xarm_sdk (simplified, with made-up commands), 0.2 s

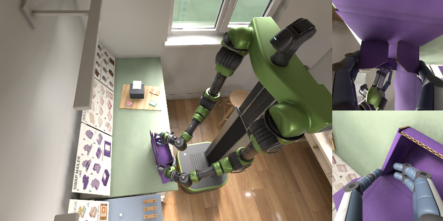R 472 -92 70, 44 -31 -84, -47 72 -51, 26, tips 0 -22 146, 12 21 146, -12 21 147. L 436 70 42, 7 -81 -58, 100 10 -1, 119, tips 0 74 144, 12 -62 147, -12 -63 149. Base. Camera 591 453 1387, -15 -51 -85, -98 18 6
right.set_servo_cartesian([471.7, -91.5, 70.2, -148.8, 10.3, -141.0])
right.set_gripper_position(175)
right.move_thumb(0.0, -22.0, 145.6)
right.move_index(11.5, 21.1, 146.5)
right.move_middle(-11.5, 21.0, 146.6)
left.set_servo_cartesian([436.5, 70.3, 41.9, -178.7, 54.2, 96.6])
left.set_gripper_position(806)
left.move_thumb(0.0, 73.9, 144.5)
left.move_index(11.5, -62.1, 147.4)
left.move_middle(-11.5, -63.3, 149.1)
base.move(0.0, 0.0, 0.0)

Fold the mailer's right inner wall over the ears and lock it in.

right.set_servo_cartesian([472.5, -91.9, 69.6, -148.9, 10.7, -142.3])
right.set_gripper_position(176)
right.move_thumb(0.0, -21.7, 145.8)
right.move_index(11.5, 21.4, 146.8)
right.move_middle(-11.5, 20.8, 146.7)
left.set_servo_cartesian([437.4, 70.3, 41.0, -178.8, 54.1, 96.0])
left.set_gripper_position(705)
left.move_thumb(0.0, 63.0, 148.1)
left.move_index(11.5, -45.9, 149.4)
left.move_middle(-11.5, -57.3, 150.5)
base.move(0.1, 0.0, 0.0)
